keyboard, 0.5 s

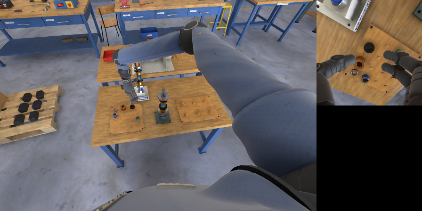R -216 802 688, -1 100 0, 59 0 -81, 57, tips 0 -41 166, 15 39 167, -15 39 167. Base. Head -11 52. Camera 929, 0 80 61, 100 0 0

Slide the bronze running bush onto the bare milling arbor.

> a75 f55 s13 e15
